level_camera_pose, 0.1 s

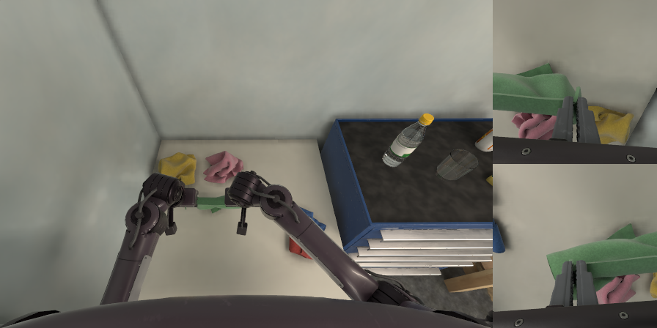R -2 667 323, 0 96 30, -100 0 1, 4. L -193 668 323, 0 96 29, -100 0 0, 4. Base. Head 0 54. Camera 1644, 0 81 58, 100 0 0
R500667331500596530400500501004 L452667331500596529400500500004 B500500500 E500500

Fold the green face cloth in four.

R500672326500596527400500501000 L452672326500596527400500500000
